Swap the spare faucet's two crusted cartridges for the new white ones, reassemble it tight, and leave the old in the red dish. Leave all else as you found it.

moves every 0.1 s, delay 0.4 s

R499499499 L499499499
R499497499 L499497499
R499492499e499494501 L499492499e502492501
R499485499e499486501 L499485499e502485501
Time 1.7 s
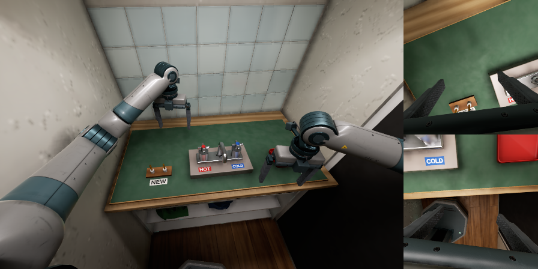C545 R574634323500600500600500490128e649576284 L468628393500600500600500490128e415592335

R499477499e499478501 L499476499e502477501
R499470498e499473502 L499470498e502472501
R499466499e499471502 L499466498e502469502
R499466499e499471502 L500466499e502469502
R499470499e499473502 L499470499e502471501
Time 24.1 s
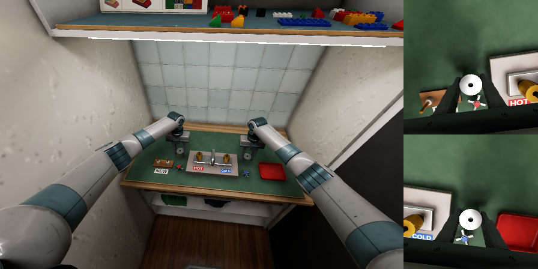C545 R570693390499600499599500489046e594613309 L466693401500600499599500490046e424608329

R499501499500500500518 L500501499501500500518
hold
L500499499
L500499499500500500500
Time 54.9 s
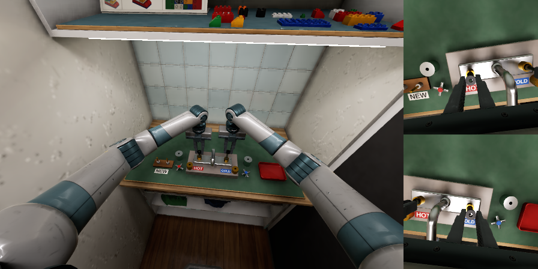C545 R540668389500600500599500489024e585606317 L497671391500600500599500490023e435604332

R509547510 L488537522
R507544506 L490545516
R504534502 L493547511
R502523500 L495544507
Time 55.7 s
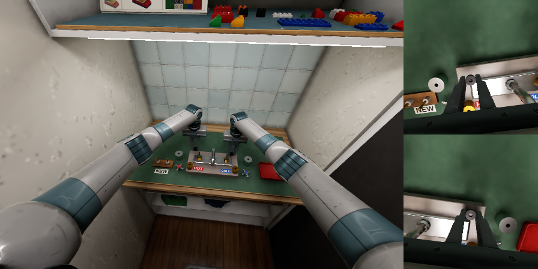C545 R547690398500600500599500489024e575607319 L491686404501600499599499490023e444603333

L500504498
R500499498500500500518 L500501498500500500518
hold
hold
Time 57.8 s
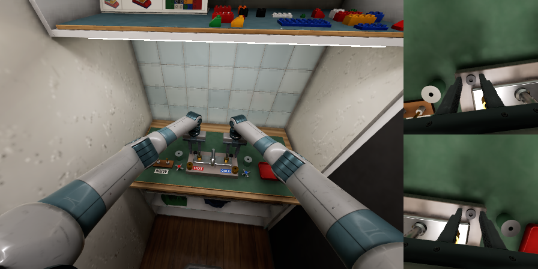C545 R547692398500600500599500489042e575607318 L491691404500600500599500490041e447605332

R492455489e516489504 L454484481500489500500
R488452485e515489504 L446487478500486500500
R484456478e513494501 L442490477500485500500
R480464473 L441492476499484500500
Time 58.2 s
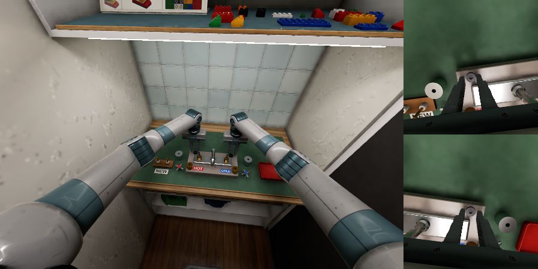C545 R546685397500600501599500489028e579607318 L488686403500600501600500491027e438604332

R481481474 L440492476499484500500
R484496478 L442494476499484500500
R490504486 L450497479499486500500
R495503492 L462501484500488500500
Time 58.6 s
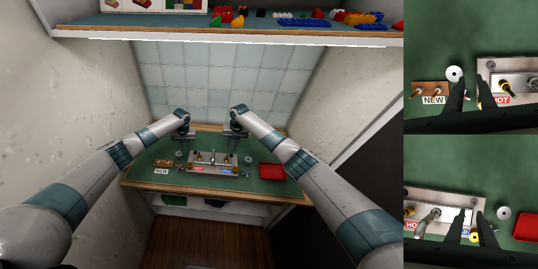C545 R543671393500600501599500489028e586605317 L472683397500600501600500506027e418608327

L477502490500492500500
L489501495
hold
hold
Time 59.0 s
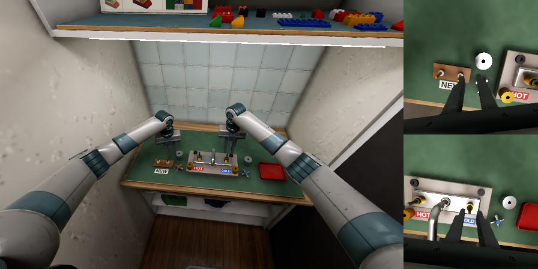C545 R538669387500600501599500489028e586608316 L454681390500600500597500523027e402610320

hold
hold
hold
hold
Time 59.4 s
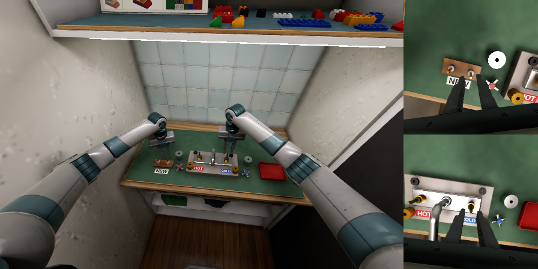C545 R538669386500600501599500489028e586608316 L449682388500600500596500528027e399610319

R501500500 L501499500
hold
hold
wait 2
R501510498 L501511498
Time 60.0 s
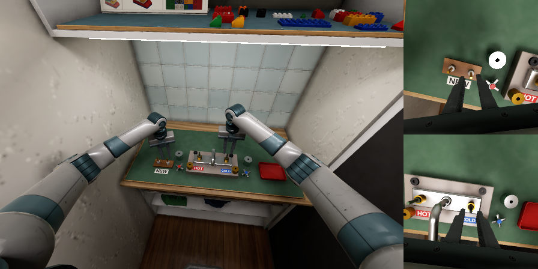C545 R538669387500600500599500489028e586608316 L449682389500600500596500528027e400610319

R501521498 L501521498
R501526498 L501526498
R501522499 L501522499
R501516499500500500500 L501516499
R501510499 L500510498
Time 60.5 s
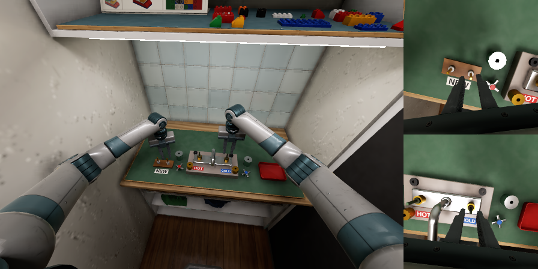C545 R538673387500600500599500489028e585609316 L450686389500600500596500529027e401611319

R500506498 L501505498
hold
L501500499
R501499499
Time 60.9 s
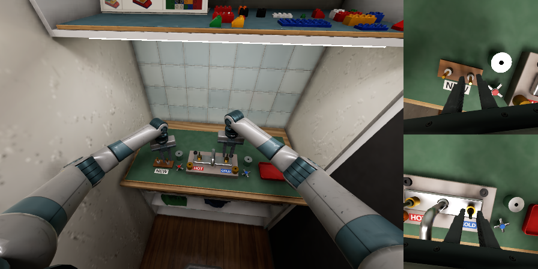C545 R538679387500600500599500489028e584611314 L450692389500600500596500528027e402614318

R501499499500500500472 L500499499500500500472
hold
hold
hold
hold
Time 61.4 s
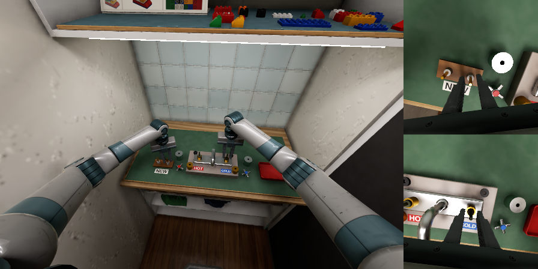C545 R538679387500600500599500489016e584611314 L450692389500600500596500528023e403614318

hold
R500496499 L501492499
R500492499 L501485499e499492505
R500487498 L501475499e496488507
R500481498 L503467498
R500473498 L514461497
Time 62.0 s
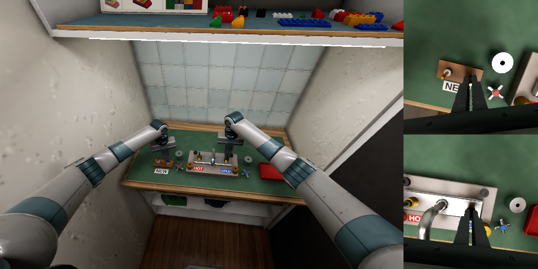C545 R538679387500600500599500489006e584611314 L450692389500600500596500528006e403614318

R503465498 L529459496
R518468494501505500500 L545459495500501500500
R537470490501512500500 L555461495
R555488485500518500500 L560463497500502500500
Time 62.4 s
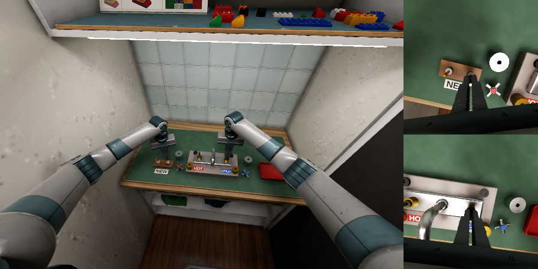C545 R538679385500600500599500489006e584611313 L450685388500600500596500528006e400610318

R565507482499522500500e542510477 L563465498
R568516483499525500500e542511474 L563465499500502500500
R568516482499526500500e541510472 L562464498500502500500
R568514481499526500500e539509471 L561463497500502500500
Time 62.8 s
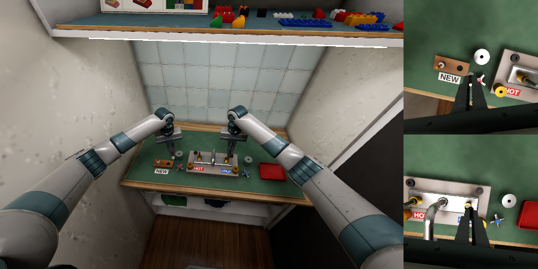C545 R544669385500600501598500482006e593610313 L464672388500600500596500528006e409608325

R568513480500526500500e537508470 L561463497500502500500
R568515480500526500500e534507470 L562464497500502500500
R566516482500526500500e530505472 L563466497500502500500
R555516485500524499500e523504477 L565472497500502500500
